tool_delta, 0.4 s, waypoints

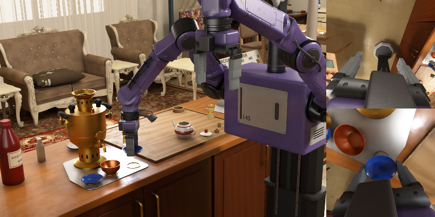R -142 678 1687, 0 100 0, 10 0 99, 79. L 120 275 1102, 0 100 0, -69 0 73, 94. Base. Camera 1684, -1 29 96, 100 3 0

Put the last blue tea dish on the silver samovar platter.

R501501535500500500498 L500500500 B500500500
